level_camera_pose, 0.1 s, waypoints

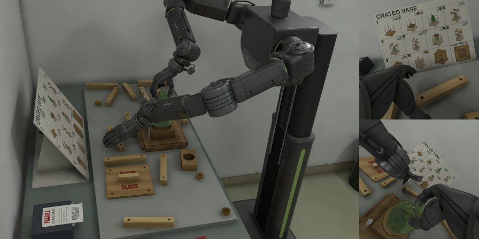R -29 738 1349, 0 100 0, -97 0 -25, 32, tips 13 16 104, 20 60 105, 6 61 105, -9 36 47, -18 35 43. L -183 876 1255, -22 88 43, 89 0 46, 81, tips 13 22 96, 18 -100 98, 3 -101 99, -11 -101 95, -23 -97 79. Base. Camera 1788, 3 53 85, 100 -5 0
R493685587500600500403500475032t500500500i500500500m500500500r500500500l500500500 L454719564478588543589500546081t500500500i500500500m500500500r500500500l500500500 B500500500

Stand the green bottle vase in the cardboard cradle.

R493685587501600500403501475018t501520495i499491498m500491497r501499501 Lt499500500i500501500m500501500r500499500l500499499
